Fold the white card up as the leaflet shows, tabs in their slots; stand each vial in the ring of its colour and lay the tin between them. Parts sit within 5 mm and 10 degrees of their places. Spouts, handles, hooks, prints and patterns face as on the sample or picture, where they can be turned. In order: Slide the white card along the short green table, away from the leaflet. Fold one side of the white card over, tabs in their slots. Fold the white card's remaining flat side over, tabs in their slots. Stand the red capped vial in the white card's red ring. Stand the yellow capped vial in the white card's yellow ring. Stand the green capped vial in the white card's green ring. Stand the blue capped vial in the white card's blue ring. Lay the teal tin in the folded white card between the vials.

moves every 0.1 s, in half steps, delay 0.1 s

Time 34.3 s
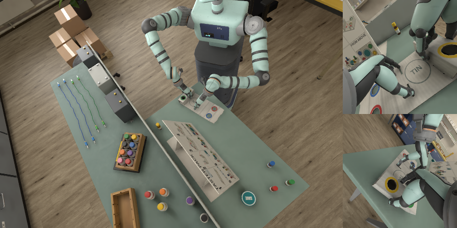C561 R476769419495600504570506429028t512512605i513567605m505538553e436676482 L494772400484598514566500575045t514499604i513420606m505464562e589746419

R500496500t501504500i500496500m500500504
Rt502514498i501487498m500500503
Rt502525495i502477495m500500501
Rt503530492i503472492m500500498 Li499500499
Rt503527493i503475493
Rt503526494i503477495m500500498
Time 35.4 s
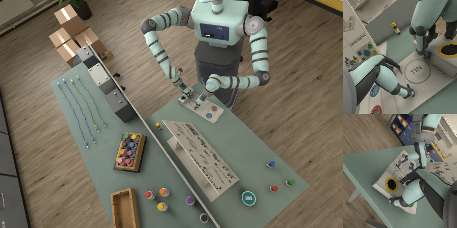C561 R476768419497600503570504429026t512513605i513566605m505537553e434677484 L494772400484598514567500575045t514500604i513420605m505464562e589746419

R498490504494500495500t501507499i500494499 Li500502500
R498490504495500494500t502507499m500500501
Rt502508499i501491499 Li499502501
R500496500499500498500t502511498i501487498
Rt502515497i501483497
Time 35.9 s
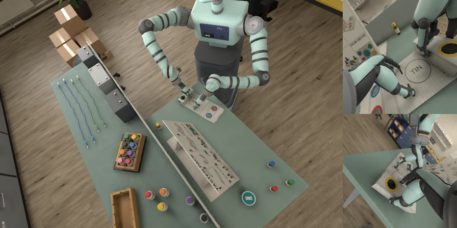C561 R475767419502600498570497429026t512514605i513567605m505538553e430679486 L494772400484598514566500575045t515500604i513420605m505464562e589746419

Ri501484497
Rt502514498i501487498m500500499
Rt502512498i501489498
R500494503i501490499 Lt501500501
R500492503t502510499i501491499
Li498502500
Ri501489499
R501494502i501490499 Lt501500500
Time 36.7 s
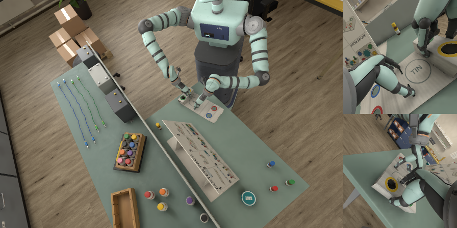C561 R475767419503600498570496429026t512514605i513567605m505538553e430680487 L494772400484598514567500575045t515500605i513420606m505464562e589746419

hold
R501496502t502509499i501491499
R501502502t502508499 Lt501501500
R503506500
R503506500 Li498502499
R503508500t502511498i501488498
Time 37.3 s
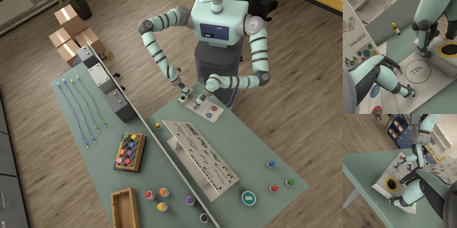C561 R475768419503600497570496429026t512513605i513566605m505538553e430680486 L494772401484598514567500575045t515500605i513421606m505464562e589746419

Rt502512498 Lt501501499
Rt502513498i501487498
Rt502515498i501486498 Li499501501
Rt503516497
Ri501485497
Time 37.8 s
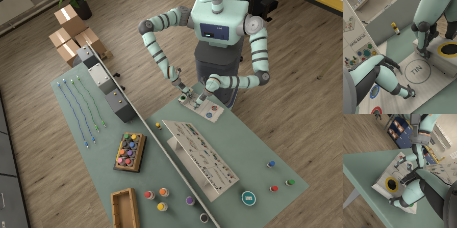C561 R475768419503600497570496429026t512513605i513565605m505538553e430681486 L494772401484598514566501575046t515501604i512421605m505464562e589747420

R502504499504500502500t501508499i500493499
R500502497508498507500t500499500i501500500 Li500501500
R502502496507498510500i500501500 Lt502499500
R502504496508500511500t500499500i500501500 Lt502499501
R503504498509500508500
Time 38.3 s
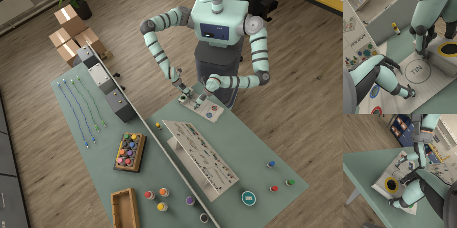C561 R476769419498600502571503430029t512510604i513566605m505538553e433679484 L494773401483598513566501575046t515501604i513421605m505464562e589747420

Rt500501500
hold
Rt500503500
Rt501501500i500495500m500499510 Li499501501
Lt501499500
Rt501502500i500500501
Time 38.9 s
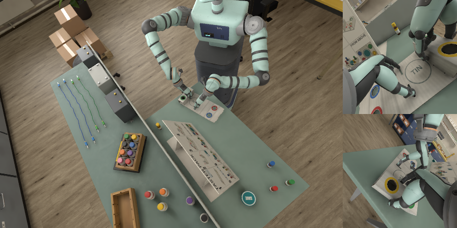C561 R476769418495600505571507430030t512509604i513566605m505537555e436677482 L494772401484598514566501575045t515500605i513421605m505464562e589747419

Rt501515499i501489499m500500501 Lt501499500
Rt502528495i503477494m500500497 Li499500500
Rt503536490i504468489
Rm500500497
Rt504535489i504467488m500500497 Li500500499
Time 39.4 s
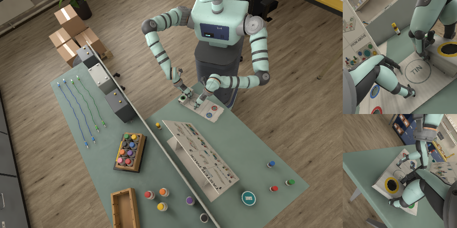C561 R476769418495600504571506430026t512512605i513564605m505537560e436678482 L494772401483598513566501575045t515500604i512421606m505464562e589747420

hold
Ri504468488m500500497
Rt504532491i505470490
R499496498496500495500t503530492i504472491m500500498
R498494501485500484500m500500498
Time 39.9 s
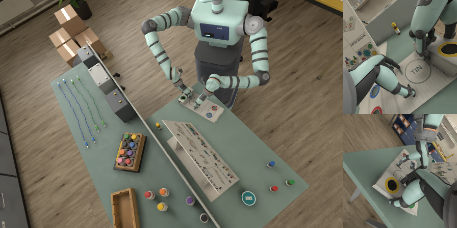C561 R476769419496600504571506430026t513512604i515564605m505537556e435678482 L494772401484598514566501575046t515500604i513421605m505464562e589747419

R499492506479500476500t501533490i500468488
R496490505477500473500i505469489m500501498 Lt501498500
R495490504479500476500t503518497i503485497m500501500 Li500500501
R497492500485500481500t500498500i499513503m500500501
R502494499492500489500t500497500i499514503
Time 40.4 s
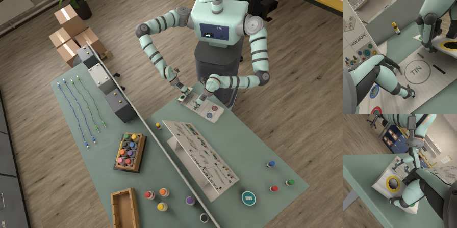C561 R475768419515598487570480431018t512514604i513550602m505537553e421690492 L494772400484598514566500575046t513500604i511421605m505464562e589746419

R502496499t500497500i499510501 Li502500500
R502498499499500498500t500498500i499505500
Rt500498500i499503500
Ri500502500
Rt501500500i500502500
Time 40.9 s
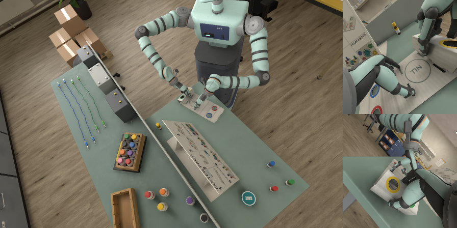C561 R475767419520597484568474432032t511508604i512567605m505537554e418695495 L494773400484598514566501575045t516499604i513419605m505464562e589747419

Rt502503500i501498500m500500508
R500502500t502511499i502489499m500500507 Li500502501
Rt502521498i503480497m500500503
Rt502526495i503476494m500500497
Rt501518497i501487497m500500497
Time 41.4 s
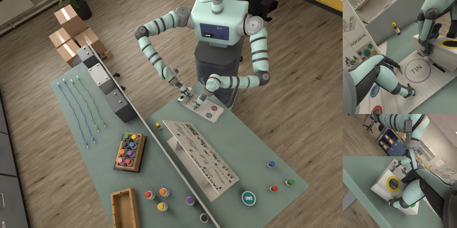C561 R475768419520597483568474432026t512511604i513562605m505537560e418695495 L494772400484598513566501575045t516499604i513419606m505464562e589747419

R503498500t501514498i500496499m500500497 Li500502500
Rt500510499i499502501
Rt500508499i499503501m500500497 Lt501500501i500503500
Rt501506500i500503501
Rt501504500i500502501
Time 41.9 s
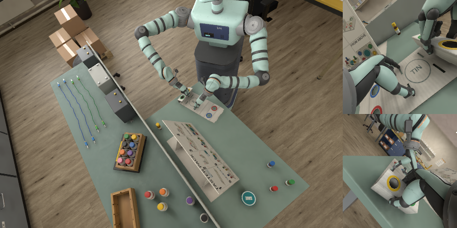C561 R475768419520597484568474432023t512513604i513558605m505537556e418695495 L494772400484598514566501575045t515499604i513420605m505464562e589747419

Rt501503500i500501500m500500501
Rm500499502
Rt501503500m500499503
Ri500499500 Lt500501499
Rm500500502
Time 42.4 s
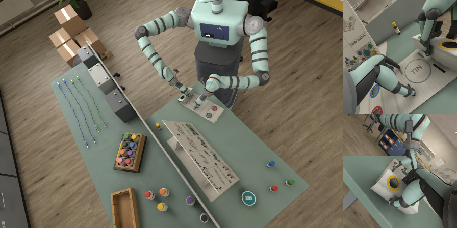C561 R475768419520597484568474432026t512512605i513563605m505536557e418695495 L494772400484598514566500575045t516499605i513420605m505464562e589746419

Rt501503500m500500502
Ri500499500
Rt501502500 Li499504500
Rm500500501
Lt501501500
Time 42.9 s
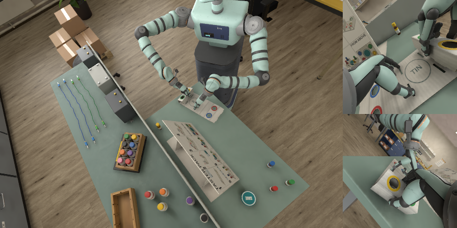C561 R475768419520597484568474432027t512511605i513564606m505536559e418695495 L494773400484598514566501575045t515500604i513420605m505464562e589747419

Rm500500501 Li499504501
R502498499506500508500t500501500i500499500
R499496498515498519500t500499500i500501500m500500499
R500494497522498526500m500500499e551436458 Li500504501
R504496495525500529500 Lt501501501
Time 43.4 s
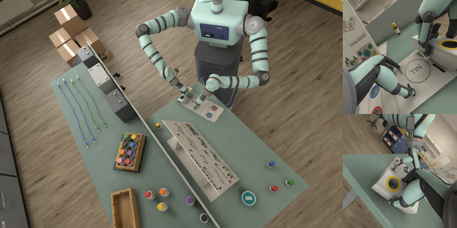C561 R474768419511599491571486431028t512510605i513565606m505536560e421689492 L494773401484598513566501575045t516500604i512420605m505464562e589747419

R505498494522502529500t500499500i500501500 Li500505501
R506498495521500527500t500498500i500502500
R506498495521500524500t500497500i500502500
R505498496519500521500 Lt499501500
R503498498512500516500i500501500 Lt499501499
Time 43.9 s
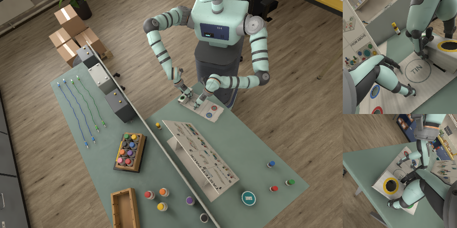C561 R475768418487598512570518431033t512507605i513568606m505536559e439675481 L494772400484598514566501575045t517500605i513420605m505464562e589746420

Rt501504500i500497500m500500503
Rt501508500i501494500m500501500 Lt498502499
R500498503m500500498
hold
Ri500496499m500500497
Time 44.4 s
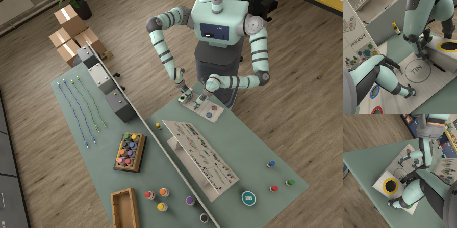C561 R475767418482597515569523432031t512508605i513566606m505537559e445673478 L494772400483598513566501575045t516500604i513420605m505464562e589747420

Rt500504499i499498499
Rt500503500m500500499
R501500502t500502500i500501500m500500501
Rt500501500m500500502
hold
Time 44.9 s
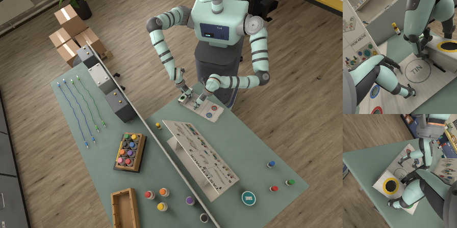C561 R475768418482597515569523432031t512508605i513567605m505537557e445673478 L494772400483598513566501575046t516500604i513420605m505464562e589747420

Rm500500502
Ri500498500
Rt500503500i500497500 Lt498501500
Rt501505500i501495500 Li500504500
R502500499t501506500i501494500m500500499
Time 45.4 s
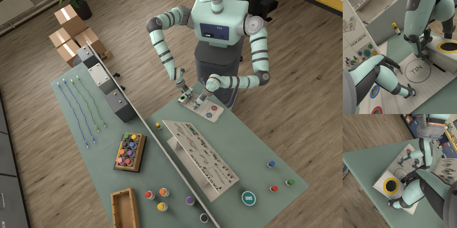C561 R475768418482597515569523432031t512508605i513567605m505537559e445673478 L494772400483598513566501575046t516500604i513420605m505464562e589747420

R503500498501498502500t501506500m500500498
R503502498t501507499i500494499m500500497
Ri500496499
R500504500t500506500i500498500
R500504500t500504500i500499500
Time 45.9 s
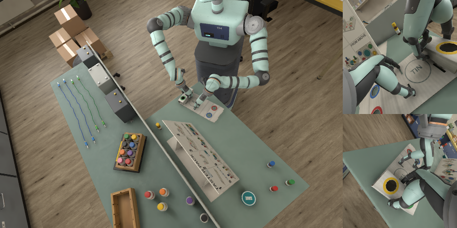C561 R476768418481597515570524433029t513509604i513564605m505537556e445673477 L494773400484598514566501575046t516500604i513420605m505464562e589747420

Ri500501500m500500501 Lt498500501i499505501
Rt500503500m500500502
Lt498500500i500505501
Rt500502500m500500502 Li500505501
Rt500503500i500498500
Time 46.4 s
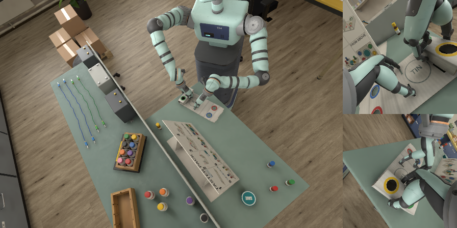C561 R476769418481597515570524433030t512509604i513566605m505537558e445674477 L494772400484598514566500575045t516500605i513420605m505464562e589746420

Rt500504500i500496500 Lt498501500
Rt500505500
R502498499m500500499 Lt498501500
R503498498t500504500
R503500498t500503500i500498500
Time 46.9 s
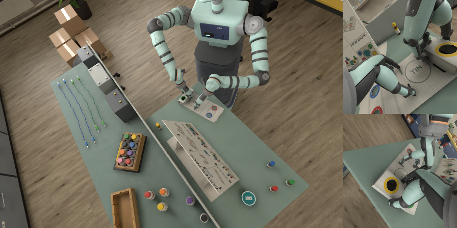C561 R476769417481597515570524433029t512510604i513565605m505537558e445674477 L494772400484598514566501575045t516500605i513420605m505464562e589746420

R502504499t500503500i500499500m500500501
R502506499t500502500
R500506500m500499502
Lt498502499
Rm500500503
hold
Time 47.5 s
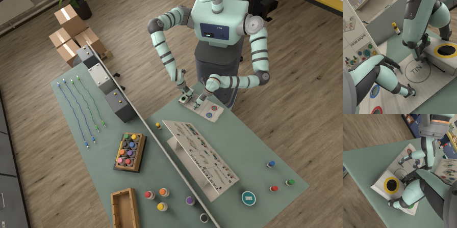C561 R476769417481597515570524433030t512508604i513565605m505536558e446674476 L494772401484598513566501575045t516500604i513420605m505464562e589746420

Ri500501500 Lt498502500
R498504501 Li500506500
R498500501t501502500i500501500
R498498501t501501500i500503500
Ri500504500m500500502 Lt498501500i500506501
Rm500500502
Rt500503500i500501500m500500503
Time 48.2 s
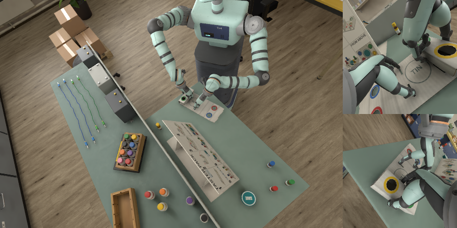C561 R476769417481597515570524433031t513508604i513568605m505536560e446674477 L494773400484598514566501575046t516501604i513421605m505464562e589747420

Ri500499500
Rt500503500m500501503
Rt500503500
hold
Rt500503500
Lt499500500
